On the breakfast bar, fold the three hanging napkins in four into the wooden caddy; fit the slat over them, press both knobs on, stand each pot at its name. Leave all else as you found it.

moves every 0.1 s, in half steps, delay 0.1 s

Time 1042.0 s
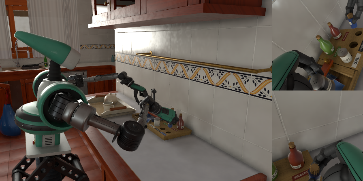C514 R550623565521578559596496471019t515528624i524562625m507562625r490542556l478542551e495599462 L510612620515599497403515517024t515474625i524436625m506436625r490457556l478458551e397579640

R492526501t502513497r500501500
R496524500
R497516499
R500508500
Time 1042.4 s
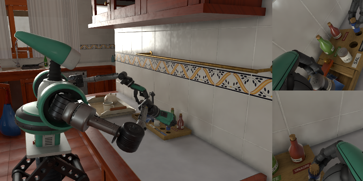C514 R548628566520578559596497472019t516528624i524562625m507562625r490543556l478542551e494601461 L510612620515599497403515517024t515474624i524435625m506436625r490457556l478458551e397579640

hold
hold
hold
R498498501498500501500
R500500500
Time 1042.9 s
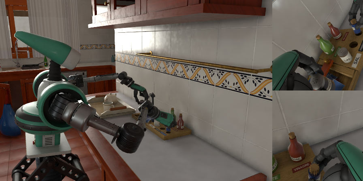C514 R548629566520578559596497472019t516528624i524562625m507562625r490543556l478542551e494602461 L510612620515599497403515517024t515474624i524435625m506436625r490457556l478458551e397579640

R500502500496500501500
R501506502494500500500
R501506502494500500500
R502506499 Lt501479494
